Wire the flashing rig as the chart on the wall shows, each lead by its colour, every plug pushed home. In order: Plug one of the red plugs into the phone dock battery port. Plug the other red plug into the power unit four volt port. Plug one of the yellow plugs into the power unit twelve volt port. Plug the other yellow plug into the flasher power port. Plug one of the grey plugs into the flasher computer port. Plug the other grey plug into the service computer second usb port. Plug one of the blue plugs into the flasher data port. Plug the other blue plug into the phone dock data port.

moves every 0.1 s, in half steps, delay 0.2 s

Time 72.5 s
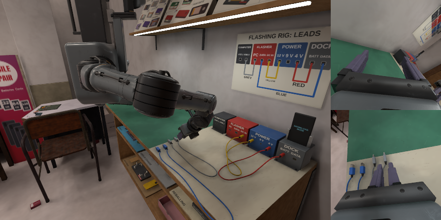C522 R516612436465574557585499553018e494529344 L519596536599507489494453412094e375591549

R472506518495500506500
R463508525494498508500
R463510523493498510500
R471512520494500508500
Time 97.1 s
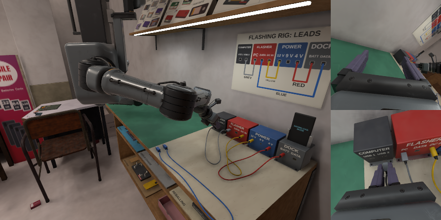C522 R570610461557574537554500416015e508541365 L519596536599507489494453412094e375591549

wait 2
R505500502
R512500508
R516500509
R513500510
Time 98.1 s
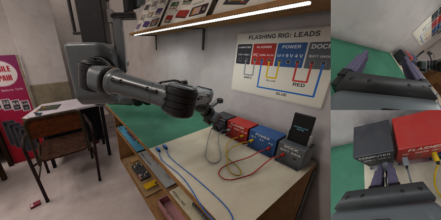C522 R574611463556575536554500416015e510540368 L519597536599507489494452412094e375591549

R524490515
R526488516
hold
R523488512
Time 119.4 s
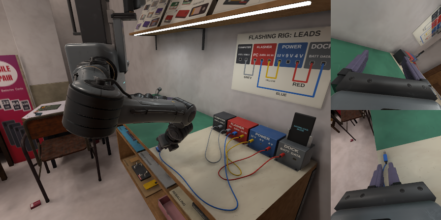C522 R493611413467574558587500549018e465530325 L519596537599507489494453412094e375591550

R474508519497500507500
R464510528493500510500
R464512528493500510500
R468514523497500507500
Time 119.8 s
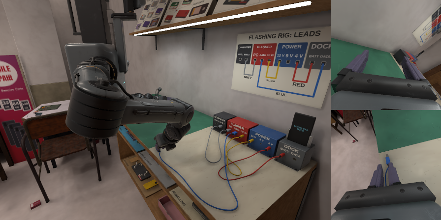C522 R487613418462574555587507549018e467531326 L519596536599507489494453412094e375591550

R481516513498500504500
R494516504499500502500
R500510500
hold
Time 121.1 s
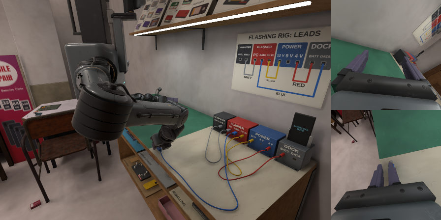C522 R487615422469574560586496550018e467532326 L520596536599507489494453412094e375591550

R505514502514500473500
R507508503507500484500
R512504508
R516504509
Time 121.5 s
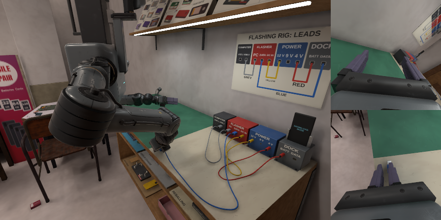C522 R488617423482572567584476548018e459533323 L519597536599507489494452412094e375591550

R516506509500500500500
R510510507
R506510505500500500497
hold
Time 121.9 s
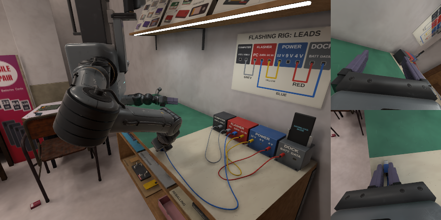C522 R491618425482572567584476548018e462533324 L520596537599507489494453412094e375591550

hold
hold
R500500500499500502500
R500502500492500512497
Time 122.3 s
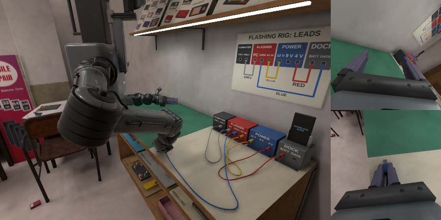C522 R491619425482572567584476548016e463534324 L520596537599507489494453412094e375591550

R502504501488500523500
R504504502485500528496
R503506503484500526509
R501506503490500513500
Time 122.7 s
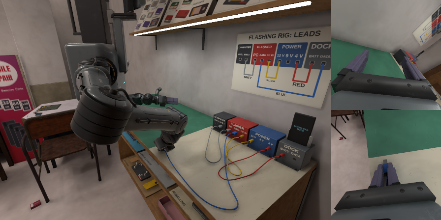C522 R492619425469574560587496550016e471534328 L520596536599507489494453412094e375591550

R500506500
R500506500500502500500
hold
hold
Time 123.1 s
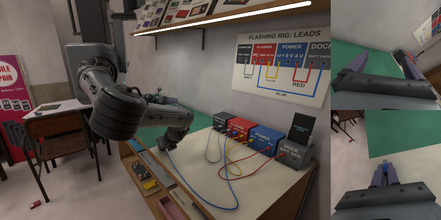C522 R492620425467574558587500549016e475534330 L519596536599507489494453412094e375591550

R499504502500500500490
hold
hold
hold
hold
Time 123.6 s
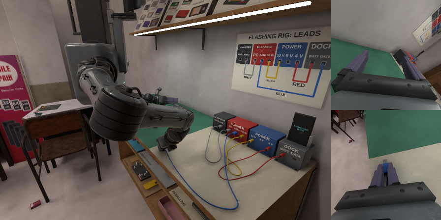C522 R492620425466574558587500550015e475535330 L520596536599507489494453412094e375591550

hold
R500492500
R500480500500502500500e495488496
R501460503500510500500e477480488
R506446501500522500500e460480478
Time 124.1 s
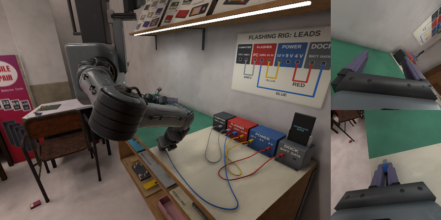C522 R492618425467574558587500549015e474533329 L519596537599507489494453412094e375591550

R519446496500528500500
R538456488500532500500
R566472479500534500500
R589486472500532500500
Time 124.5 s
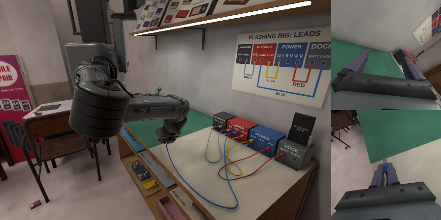C522 R496606424479574564595500530015e465530325 L519596536599507489494453412094e375591550

R602494467500532500500
R603498465501532498500
R601498464501530498500
R601498464500530500500
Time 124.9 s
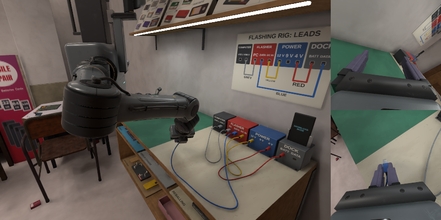C522 R518604417496574567600500506015e464529325 L520596537599507489494453412094e375591550

R603498465500532500500
R603498465500532500500e523492512
R602498462498532499500e530494511
R602498462498532499500
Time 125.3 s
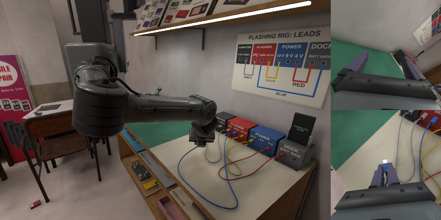C522 R540604409511574567598501483015e469529327 L519596537599507489494453412094e375591549

R601500464500532500500
R602498462501530498500
R602496462499530497500
R600498461498532499500
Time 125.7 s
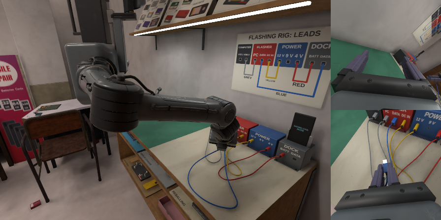C522 R566603399528574561590501457015e477530331 L519596537599507489494453412094e375591550

R602498462500532500500
R602498462500532500500
R600498461498532499500
R600498461498532499500
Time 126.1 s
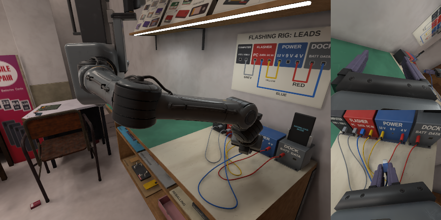C522 R588603391542574553578501437015e486531337 L519596536599507489494453412094e375591549

R600500461500530500500
R595504464500530500500
R577516475498526499500
R557528486498520499500
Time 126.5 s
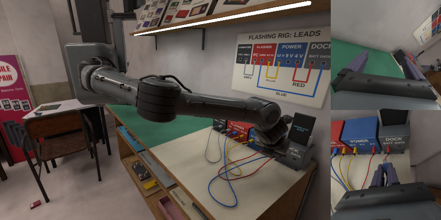C522 R608603383551574544563502423015e498533348 L520596536599507489494453412094e375591549

R536536498498512499500
R519534506498508499500
R512524508
R510512507
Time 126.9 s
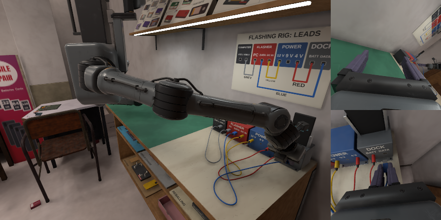C522 R617610382556574537555501416015e504537357 L520596537599507489494453412094e375591549

R508506506500500500500
R506504505
R505502504
R504500502
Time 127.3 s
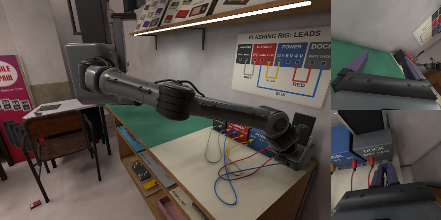C522 R619611383556574537554501416015e506539361 L520596536599507489494453412094e375591550

R504498502
hold
R502500501
hold
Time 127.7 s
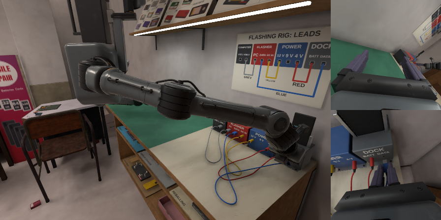C522 R619611384556574537554501416015e506539362 L519596536599507489494453412094e375591550

hold
hold
R505500502
R510498507501502498500
R511498509
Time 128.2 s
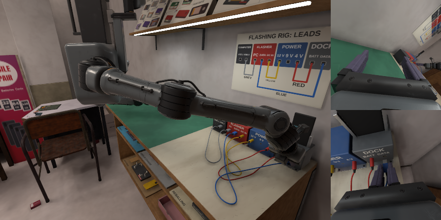C522 R619611384556574537554501416015e507539363 L519596536599507489494453412094e375591550

R512498508
R515498507
R514498508
R513496510
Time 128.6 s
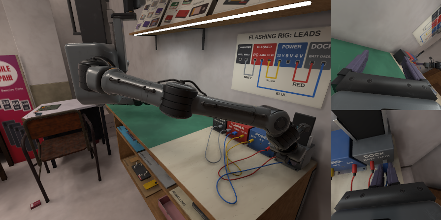C522 R622611385557574536553501415015e509539367 L519597536599507489494453412094e375591550

R517494512
R518492513
R522492514
R526490516
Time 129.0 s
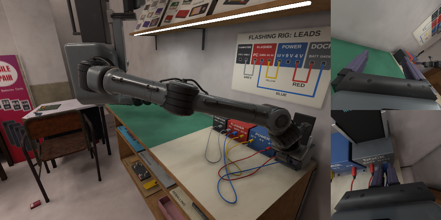C522 R623611386556575536553501415015e511539371 L519597536599507489494452412094e375591550

R526490516
R522488514
hold
hold
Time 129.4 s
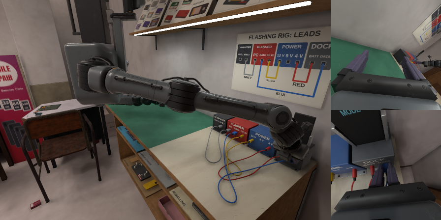C522 R624611387555575536553501415015e513539376 L519597536599507489494452412094e375591550

R522490514
R516494509
R508496506
R504500502
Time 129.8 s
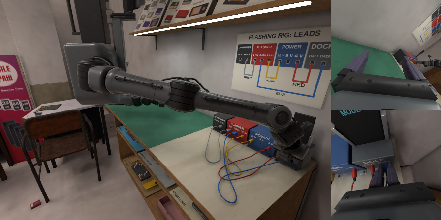C522 R624611387556575536553501415015e513539375 L519597536599507489494452412094e375591550

R500502500
R498502499
R496502500
hold
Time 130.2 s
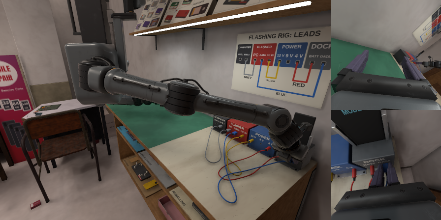C522 R624611387557574536553500415015e511540370 L519596537599507489494453412094e375591550

hold
hold
R498500499
R500500500499500502510
hold
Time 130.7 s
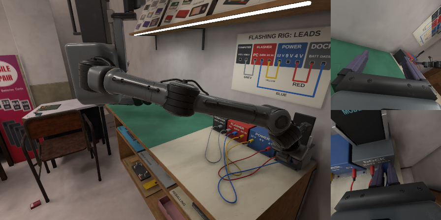C522 R624611387557573536553500415015e510540369 L520596537599507489494453412094e375591550

R500500500
hold
hold
hold
